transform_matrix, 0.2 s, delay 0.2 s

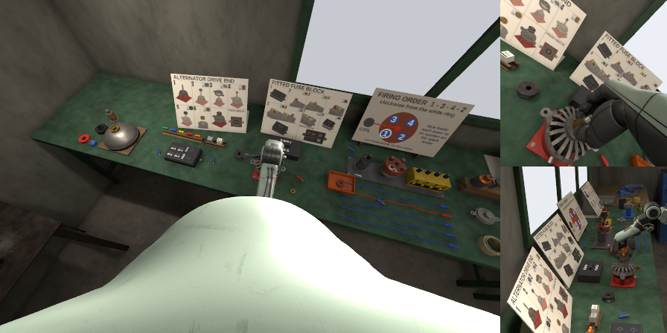R 586 -102 130, 2 -1 -100, 96 -29 2, 14, tips 20 37 148, 31 70 150, 8 70 150, -13 51 67. Camera 97 -1 918, 50 -1 -87, -2 -100 0
matrix: 0.288 0.957 0.022 0.586 0.958 -0.288 -0.006 -0.102 0.001 0.022 -1.000 0.130; gripper: 0.014; thumb: 0.020 0.037 0.148; index: 0.031 0.070 0.150; middle: 0.008 0.070 0.150; ring: -0.013 0.051 0.067

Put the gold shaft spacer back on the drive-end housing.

matrix: 0.288 0.957 0.023 0.586 0.958 -0.288 -0.006 -0.101 0.001 0.024 -1.000 0.124; gripper: 0.000; thumb: 0.021 0.052 0.144; index: 0.029 0.062 0.147; middle: 0.008 0.062 0.146; ring: -0.013 0.052 0.067
